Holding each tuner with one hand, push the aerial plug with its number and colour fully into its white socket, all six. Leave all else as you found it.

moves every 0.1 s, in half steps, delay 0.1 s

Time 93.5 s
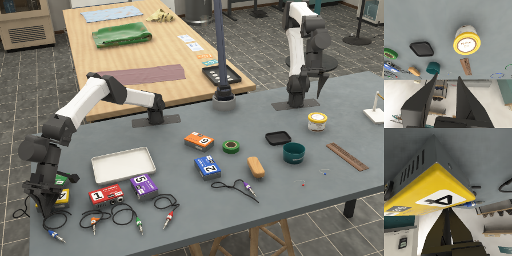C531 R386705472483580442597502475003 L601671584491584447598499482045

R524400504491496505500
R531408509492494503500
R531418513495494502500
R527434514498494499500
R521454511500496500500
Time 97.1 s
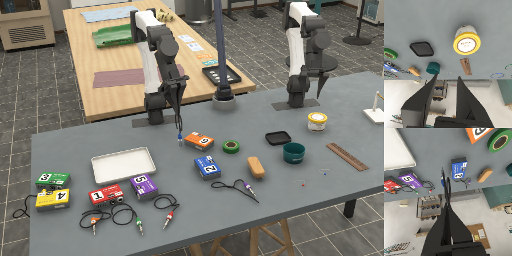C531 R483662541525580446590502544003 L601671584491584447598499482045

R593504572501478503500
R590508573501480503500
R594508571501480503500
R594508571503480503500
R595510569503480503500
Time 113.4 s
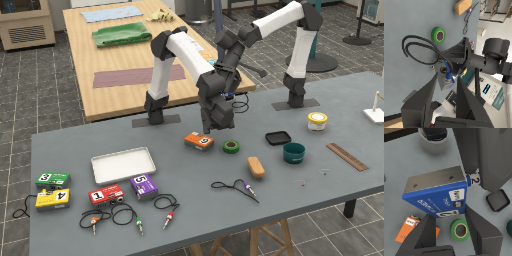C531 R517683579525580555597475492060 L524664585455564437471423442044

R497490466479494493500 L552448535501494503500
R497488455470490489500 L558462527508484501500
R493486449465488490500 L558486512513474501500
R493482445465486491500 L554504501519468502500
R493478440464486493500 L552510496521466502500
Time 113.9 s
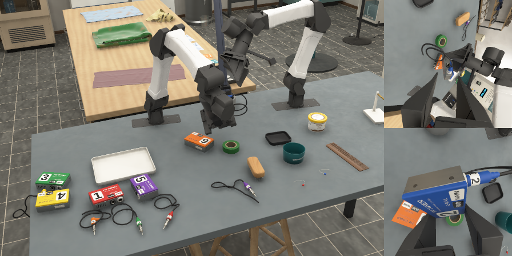C531 R516683570525588540596471505060 L536656591461567437477426436044

R496476439464488493500 L553510494521464507500
R496474437463488495500 L553514494520464509500
R496470437465488496500 L554514495520464509500
R497466436464490498500 L554512495520464509500
R494460432462490497500 L555510498519464510500
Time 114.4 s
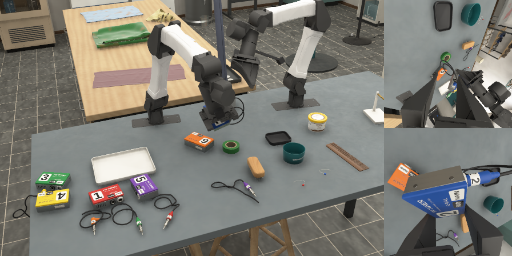C531 R515680555524596515593473525060 L549660590476576440501438421044

R492458427460490498500 L555510498517464512500
R492462427459492500500 L554510497516464513500
R493472425459494500500 L554514495516464513500
R494488428461494501500 L554518495515464515500
R493508430462494501500 L554518495515464515500
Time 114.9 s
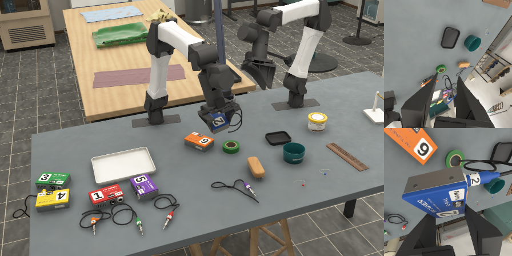C531 R513674537523596485591484539060 L562662588486583446532452418044

R493540434465496505500 L554516495513464516500
R493568440468498504500 L551514492512464518500
R487584449472498503500 L551514493509464519500
R482590455477498503500 L549514493509464519500
R476582466485498500500 L550514495507464520500
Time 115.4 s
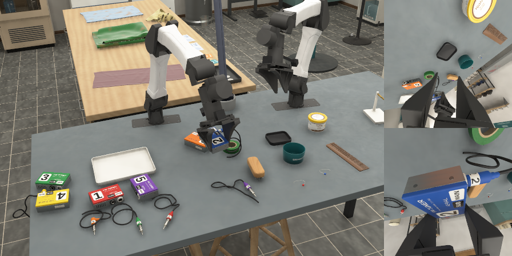C531 R512685524521590463590497544060 L574666587489586450559465427044

R474578474 L551514492507464520500
R479566482 L551514493504464521500
R490552487 L548514494502464520500
R497536492 L548512494500464520500
R501522494 L549512493500464520500
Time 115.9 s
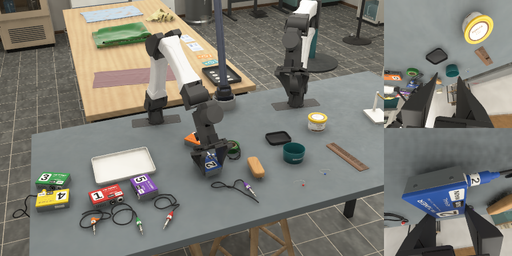C531 R506705518520588456589502545060 L588670585490587451585482450044

L549512493498464521500
R500512500 L547512492498466521500
L538508492497472516500
L527506492497480512500
L516504498
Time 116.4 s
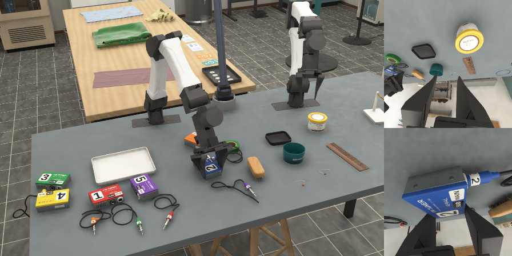C531 R506707517521587455589502545060 L599672583491585448597496477044

L504502500498496504500
hold
hold
hold
R497514503502500501515
R495514507
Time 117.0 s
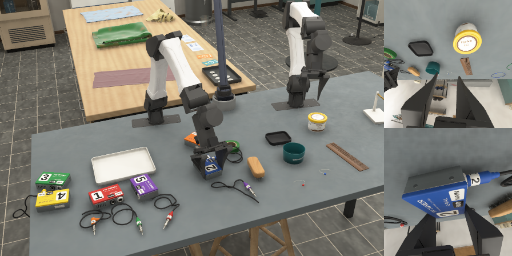C531 R506707517521587455589502545060 L601672582491584446598498482044

R493498512
R486476518
R476450520
R468434514500502500500
R452440484498504499500
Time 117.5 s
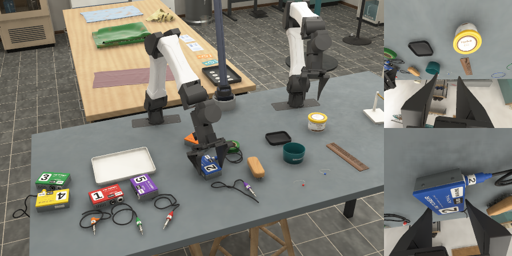C531 R504703520520587456589502545075 L601672582491584446598498482044

R440458452498506499500
R429474428499508497500
R424484419499508497500
R421494416498508499500
R418502417500508500500
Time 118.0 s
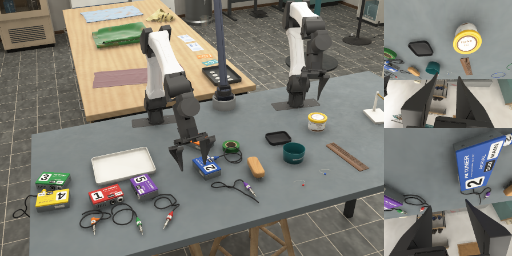C531 R489693508519587454592501540075 L601672582491584446598498482044

R419506420500508500500
R417510419501508498500
R418514417499508497500
R421516416498508499500
R421518416498508499500
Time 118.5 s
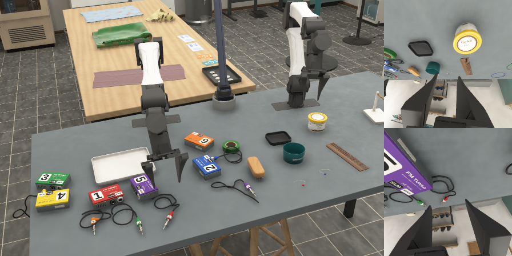C531 R470694488516586451594501533075 L601672582491584446598498482044

R422518419498508499500
R435516433500506500500
R453510452500504500500
R471502470498504499500
hold
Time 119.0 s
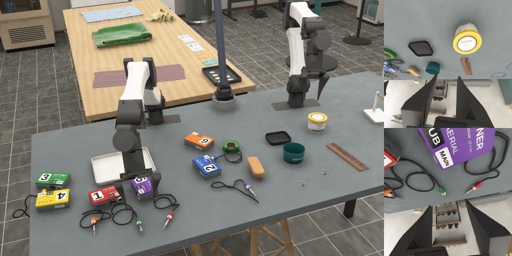C531 R454698471513586451596501527075 L601672582491584446598498482044

hold
hold
R500508500
hold
hold
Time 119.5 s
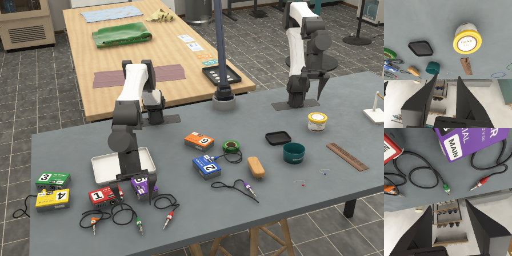C531 R452696468513585448597501526075 L601672582491584446598498482044

hold
R500512500500500500460
R500522500500500500460
R500534500500500500467
R501540498
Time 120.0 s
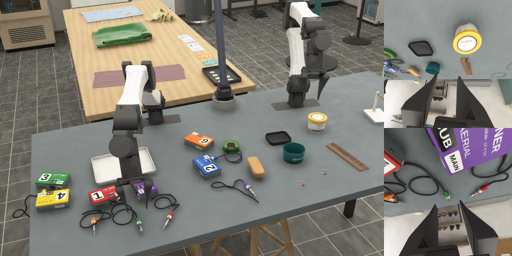C531 R452699469513585449597501526040 L601672582491584446598498482044

R500544496
R502544494502500501500
R504540491
R506534492
R504524491
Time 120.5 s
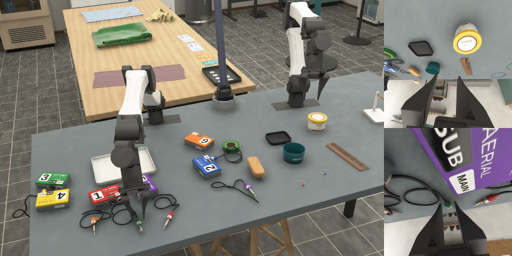C531 R453706468512585448596502526029 L601672582491584446598498482044

R503528497
R503528497
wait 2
R503520497500500500471
R503514499
R502512501
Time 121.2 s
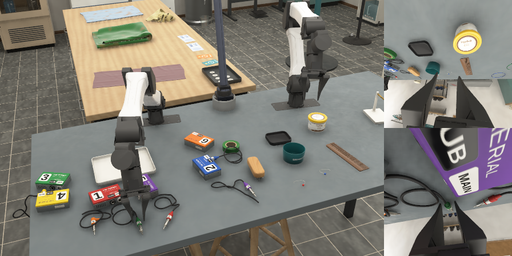C531 R453707466513585448596501526020 L601672582491584446598498482044

R499510502
R497500503499500502500
R498486504
R499456506
R500424504
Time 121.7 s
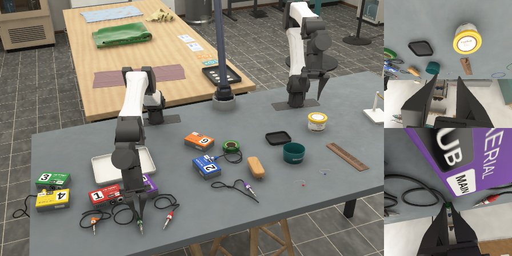C531 R453706467513585449596501527012 L601672582491584446598498482044

R499396502496500500500
R497382501489500500500
R500372500481500498500
R504374502476502496500
R516394520481504498500
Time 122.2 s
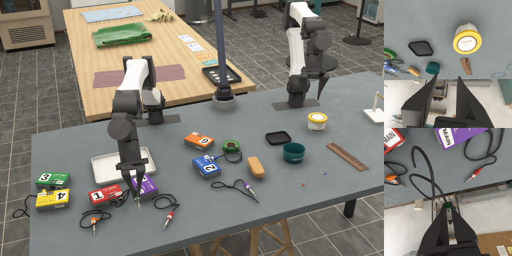C531 R453684469514582445596502527012 L601672582491584446598498482044

R529436549496504500500
R538462569502506501500
R550472580504508500500
R561476591504510502500
R566480594503510503500
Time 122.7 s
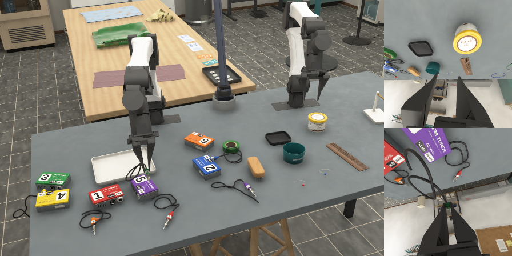C531 R462670482511579440598503522012 L601672582491584446598498482044

R567488598503510503500
R563494601503510503500
R559496601501510503500
R557496601501510503500
R557498601503512503500
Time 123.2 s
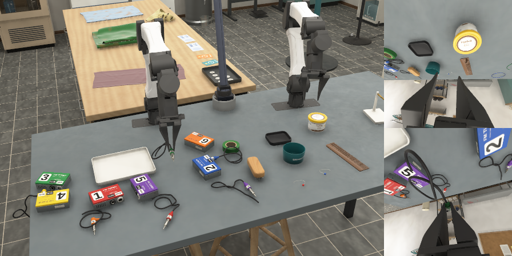C531 R478668505505580440599505514012 L601672582491584446598498482044

R558496603502512505500
R559492601502510505500
R559488597500510504500
R562490594501510503500
R566494596501512503500
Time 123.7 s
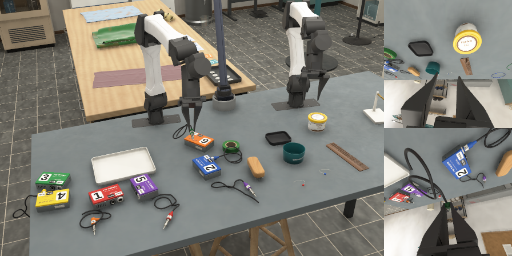C531 R491667527498581441599507507011 L601672582491584446598498482044

R566498594498512504500
R568494590497510503500
R570494585497510501500
R570500580497510501500
R565518582499510502500
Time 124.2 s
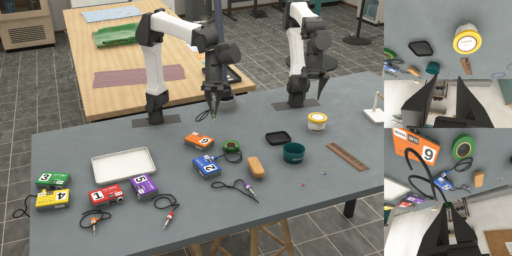C531 R510668551491581442600510499011 L601672582491584446598498482044

R560528584499510502500
R556534587501510503500
R558532588499510502500
R563532588500508500500
R563534586500508500500
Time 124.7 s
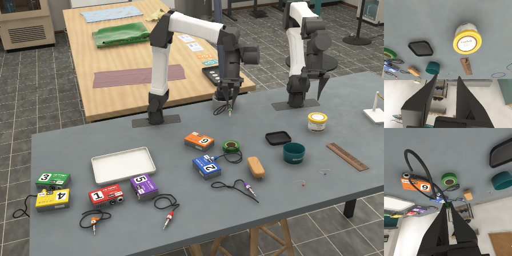C531 R524675572486581443599511491011 L601672582491584446598498482044

R560546582500508500500
R555560576502508501500
R542572555502506501500
R530576530502504501500
R512572497
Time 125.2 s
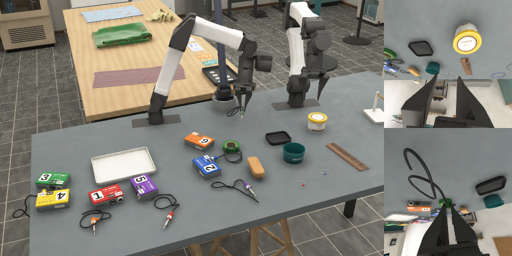C531 R537688589482581444598511485011 L601672582491584446598498482044

R497564471
R491558466
R490552472499500502500
R492540483
R493528491
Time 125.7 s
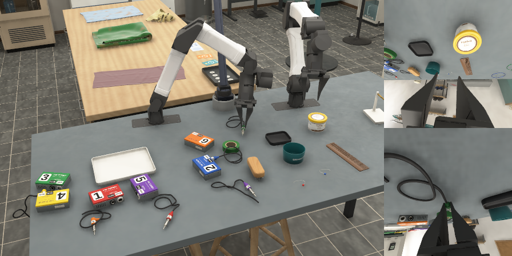C531 R537702584482581444598511485011 L601672582491584446598498482044

hold
R496508498
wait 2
R497506497499502502540
R498500499499502502540 L497502501
R505482504499502497540 L481508503
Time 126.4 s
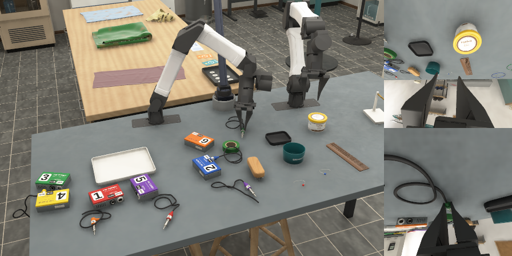C531 R536704583482581445598512485022 L601672582491584446598498482044

R515466500498504490531 L459514504502500501500
R491458490498510490500 L428526506
R452460480499516493500 L405534507503502499500
R421464471500522496500 L395540512
R403470463501526498500 L395540512
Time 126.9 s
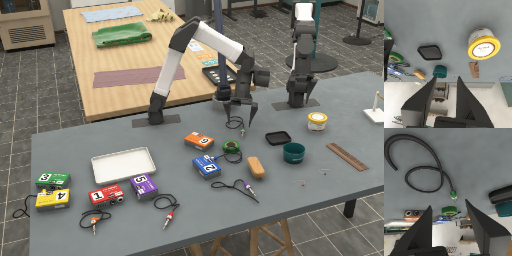C531 R531697582478581445597512479075 L588677584490585447598499481044

R397476460500526500500 L397538512500500500500
R394480463500526500500 L394538509501502503500
R396482464502528501500 L393540506
R395482461502528501500 L391540506
R394488459502528501500 L393538506500502500500
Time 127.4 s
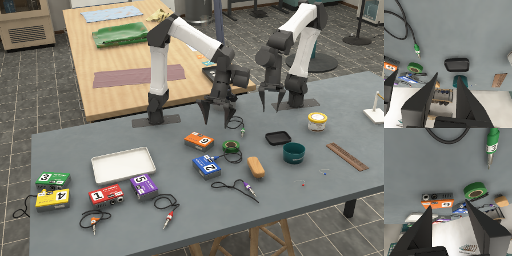C531 R507691572467581451590511458075 L562686586489585448598500479044

R389494459500528500500 L397532508
R387500458501528503500 L416526508
R388502461502530501500 L439520504
R388502461502530501500 L469512502
R388502463502530501500 L487504499
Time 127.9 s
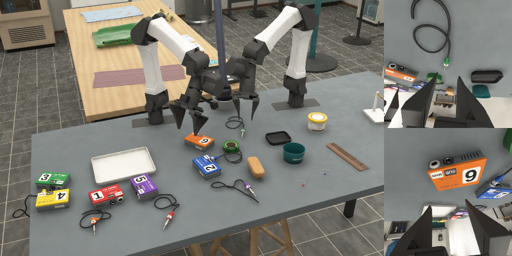C531 R481690561456581462577511437075 L540693587488585449598500478044

R390504462503528499500
R394504459503528499500 L496498498500500500500
R397502456501528498500
R397500451501530498500
R396502449501528498500
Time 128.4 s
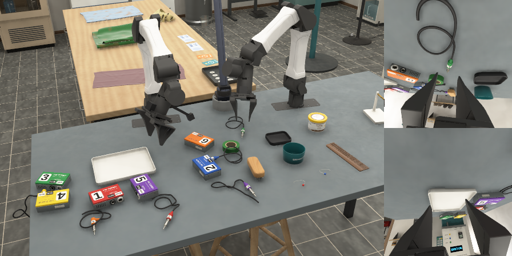C531 R455691551448582475558511419075 L539694587488585449598500478044

R395506446500528500500
R393506450500528500500 L498500499
R393502450500530500500
R394500448499530497500
R395500446499530497500
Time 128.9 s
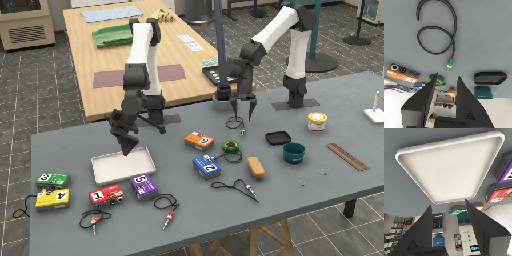C531 R429691539444582489535512407075 L539694587488585449598500478044

R390504446498530499500
R384506446499530502500
R383510448499530502500
R385510449499530502500
R390508453500530500500
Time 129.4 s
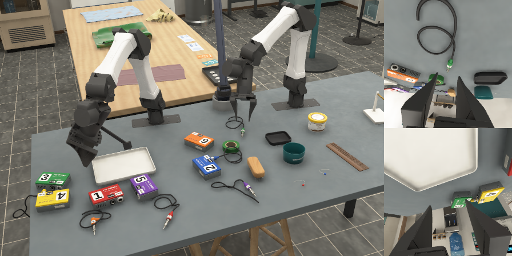C531 R402691526442582503510510401075 L539694587488585449598500478044

R396506458500530500500
R415504470502524501500
R438504482502518501500
R466502494
hold
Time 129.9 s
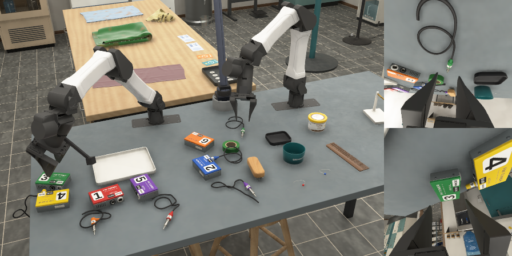C531 R380692516444581514489510401075 L539694587488585449598500478044

R495504502
hold
hold
hold
R495516502 L500512500500500500482
R489528504 L504524502500498500500
